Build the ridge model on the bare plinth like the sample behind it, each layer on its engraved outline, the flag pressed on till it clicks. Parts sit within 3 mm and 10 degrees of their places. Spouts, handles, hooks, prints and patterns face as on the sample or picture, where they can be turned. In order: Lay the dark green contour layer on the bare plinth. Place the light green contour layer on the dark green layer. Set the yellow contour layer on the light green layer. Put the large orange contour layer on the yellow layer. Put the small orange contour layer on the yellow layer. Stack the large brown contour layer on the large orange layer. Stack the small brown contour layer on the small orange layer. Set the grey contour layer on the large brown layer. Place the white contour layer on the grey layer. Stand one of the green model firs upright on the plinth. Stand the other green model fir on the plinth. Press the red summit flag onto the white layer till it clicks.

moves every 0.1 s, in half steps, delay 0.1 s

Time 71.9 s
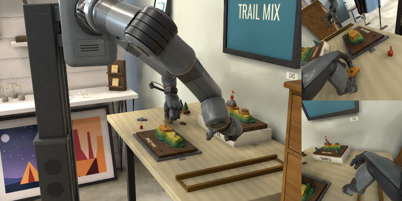C516 R557614532477574563593499536064t517506624i527587625m506587625r487541566e501519444 L516640645485599496464498593013t517474607i526434609m506456567r487460559e451536683

L506412392500544502500t501498499r500499500
L508426378500550502500t501497498
L510446372500554502500t501498498r500499499
L510472372500554500500i500504499r500499500
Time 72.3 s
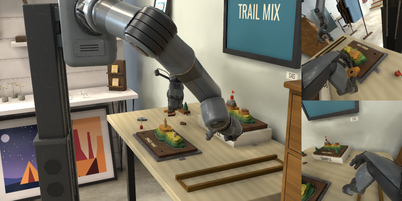C516 R557614532477574563593499536064t517506624i527587625m506587625r487541566e501519444 L517622624484599501494498600014t517475608i526434609m506455565r487458558e458532684

L510490370500554500500
L508498372500554500500t500498499i499505498
L508498374500554500500t500497499i499506497
L506500388500546500500t500496499i499507497m500500499r500500499e589534419
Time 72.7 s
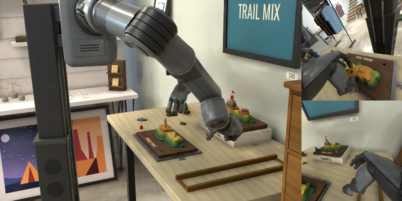C516 R557614532477574563593499536064t517506624i527587625m506587625r487541566e501519444 L520618597486599508534497594014t518475607i526434609m506455565r486457558e477545672

L505506410500536500500t501495498
L502524446500524500500i499508497
L499540474498512500500t501494498
L500538494
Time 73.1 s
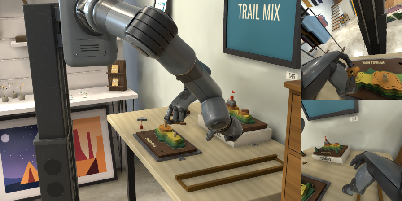C516 R557614532477574563593499536064t517506624i527587625m506587625r487541566e501519444 L521621577488599512559497581013t517474607i526434609m506455564r486457557e492551657

L498528500t501497499i499506498m500500499
L498514500t501499499i500504498
Lm500500501r500500501
hold
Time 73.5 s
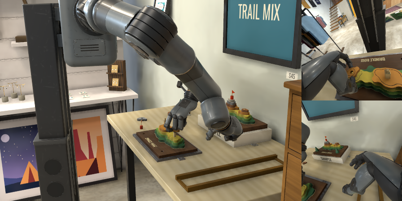C516 R557614532477574563593499536064t517506624i527587625m506587625r487541566e501519444 L520627576488599512560498580013t517475608i526434609m506455563r486457557e492554654

L500500500m500500502
hold
hold
L500502500
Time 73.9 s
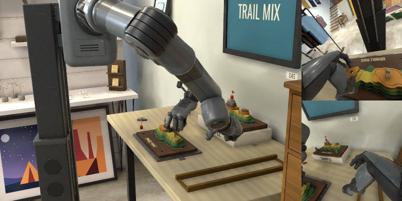C516 R557614532477574563593499536064t517506624i527587625m506587625r487541566e501519444 L521627576488599512560498580014t517475607i526434609m506455565r486457558e492554654

L500506498502500498500
L500510498
L498510498
L498510500
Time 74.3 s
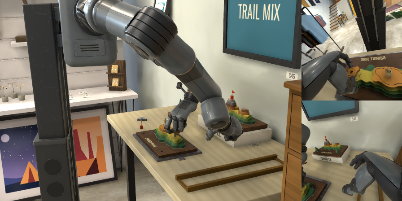C516 R557614532477574563593499536064t517506624i527587625m506587625r487541566e501519444 L521628576489599512560496580014t517475607i526434609m506455565r486457558e492554654

L500510500
L500510500
L500510500
L500510500
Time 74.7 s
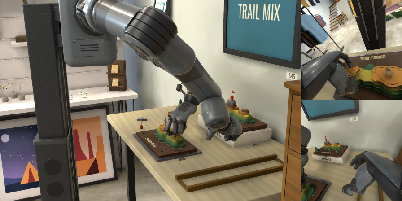C516 R557614532477574563593499536064t517506624i527587625m506587625r487541566e501519444 L521631576489599512560496580014t518475607i526434609m506455565r486457558e492555653

L500510500
L500510500
L500510500
L500508500
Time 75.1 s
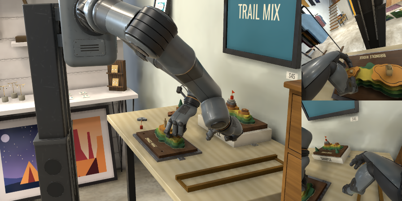C516 R557614532477574563593499536064t517506624i527587625m506587625r487541566e501519444 L520633576489599513560496580014t518475607i526434609m506455565r486457558e491556652

hold
Lr500501501
Lt501497499i500506498
Lm500500499r500500499
Lt501498499i500503499r500499499
L500500500t499500500i500500501m500500501
L500498500t500501500i500499500m500500501
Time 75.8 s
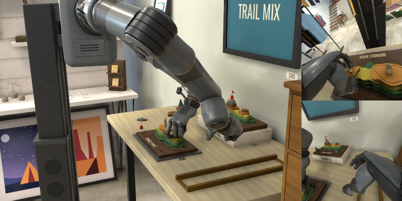C516 R557614532477574563593499536064t517506624i527587625m506587625r487541566e501519444 L521634576489599512560496580014t518475607i526434608m506455564r486457557e491556652

Lt500502500i500498500
L500498500t500503500i500498499
Lt500504500i500497499
Lt500504500i500497500
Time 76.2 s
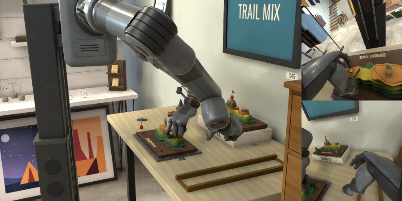C516 R557614532477574563593499536064t517506624i527587625m506587625r487541566e501519444 L521633576489599512560496580017t517477607i526431608m506455565r486457557e491556652

Lt500502500i500497501m500501504r500502504
Li500498501m500500505r500502506
L500494504t500505500i501494500m500500506r500502507
L500482508500502500500t500506501i501493501m500500505r500501505
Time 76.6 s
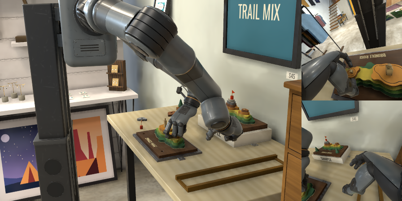C516 R557614532477574563593499536064t517506624i527587625m506587625r487541566e501519444 L521633576489599512560496580022t517480607i526428609m506456569r487459562e491556652

L499460526500508500500m500501504r500500503
L500434552500516500500r500500502
L499428584500526500500m500500502
L498444612500534502500
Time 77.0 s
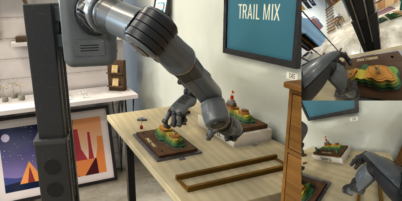C516 R557614532477574563593499536064t517506624i527587625m506587625r487541566e501519444 L521622584491599513566496575030t517486608i527422610m506456574r487460566e491551657

L498466628500538502500
L499486632500540502500
L499498634500540502500e479456541
L499502634502540502500
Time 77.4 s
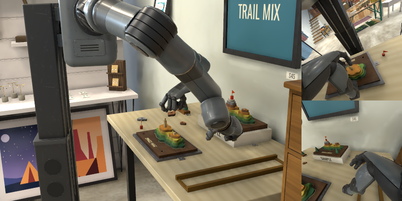C516 R557614532477574563593499536064t517506624i527587625m506587625r487541566e501520444 L520616611495599515585497553031t517486608i527422610m506456575r487460566e486541669

L499500634502540502500
L499500632500540502500
L499502634500540502500
L497502636502540500500
